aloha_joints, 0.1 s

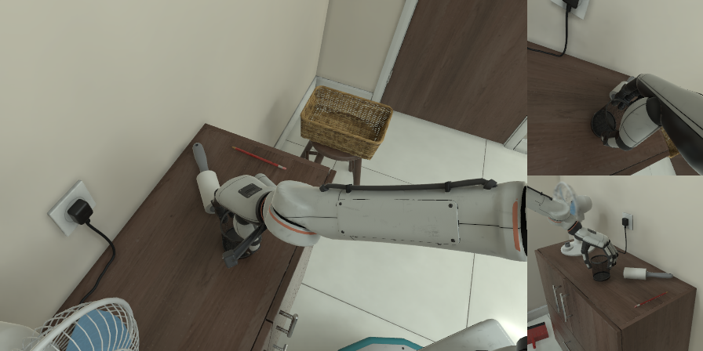R joints -42 8 118 -51 28 55, 526 351 83, 4 1 -100, 97 26 4, 71, tips 21 19 177, 30 112 178, 5 112 178, -18 106 173, -39 108 155. Torso joints 460. Camera 150 459 797, 56 -24 -80, -35 -93 3
[-0.725, 0.134, 2.058, -0.892, 0.497, 0.963, 0.52, 0.021, 0.019, 0.177, 0.030, 0.112, 0.178, 0.005, 0.112, 0.178, -0.018, 0.106, 0.173, -0.039, 0.108, 0.155, 0.460]

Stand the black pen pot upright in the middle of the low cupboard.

[-0.732, 0.085, 2.124, -1.022, 0.334, 1.071, 0.41, 0.023, 0.035, 0.175, 0.029, 0.102, 0.177, 0.006, 0.106, 0.177, -0.018, 0.106, 0.173, -0.039, 0.108, 0.155, 0.460]
